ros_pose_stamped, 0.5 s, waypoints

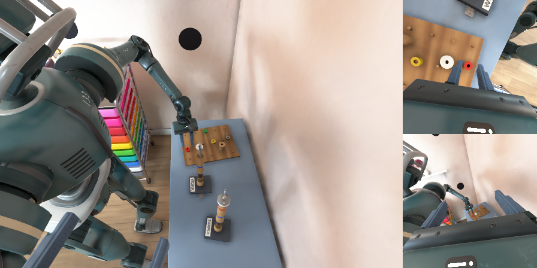R 318 -230 1358, 13 99 -7, 99 -13 0, 110. L 295 329 795, 11 -32 -94, -94 -35 1, 34. Camera 427 -281 1626, -7 63 -77, 99 11 0
right_pose: {position: {x: 0.3182, y: -0.2301, z: 1.3584}, orientation: {x: -0.551, y: -0.481, z: -0.514, w: 0.448}}
right_gripper: {position: 0.1100}
left_pose: {position: {x: 0.2954, y: 0.3293, z: 0.7948}, orientation: {x: 0.809, y: -0.561, z: 0.140, w: 0.101}}
left_gripper: {position: 0.0343}

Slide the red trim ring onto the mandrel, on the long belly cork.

right_pose: {position: {x: 0.3183, y: -0.2300, z: 1.3583}, orientation: {x: -0.550, y: -0.482, z: -0.514, w: 0.449}}
left_pose: {position: {x: 0.2951, y: 0.3271, z: 0.7490}, orientation: {x: 0.809, y: -0.561, z: 0.139, w: 0.101}}
